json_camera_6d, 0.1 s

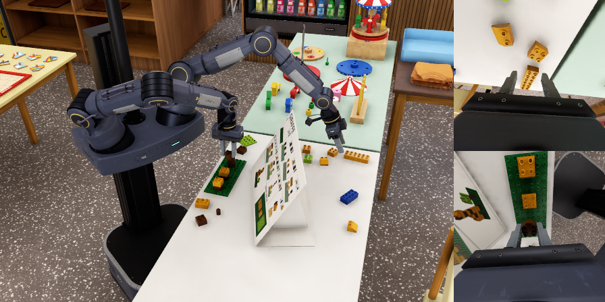R 7 8 1750, 5 81 58, -94 -17 31, 30. L 456 -21 1816, 41 80 45, 27 -57 78, 51. Base. Camera 1118, -5 -81 -58
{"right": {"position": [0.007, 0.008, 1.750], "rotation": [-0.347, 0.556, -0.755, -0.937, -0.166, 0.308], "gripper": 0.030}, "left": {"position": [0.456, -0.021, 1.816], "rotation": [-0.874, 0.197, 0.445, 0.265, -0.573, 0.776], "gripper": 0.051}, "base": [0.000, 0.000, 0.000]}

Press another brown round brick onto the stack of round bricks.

{"right": {"position": [0.015, -0.001, 1.777], "rotation": [-0.346, 0.559, -0.754, -0.937, -0.165, 0.308], "gripper": 0.021}, "left": {"position": [0.496, -0.017, 1.808], "rotation": [-0.826, 0.146, 0.545, 0.389, -0.552, 0.738], "gripper": 0.051}, "base": [0.000, 0.000, 0.000]}
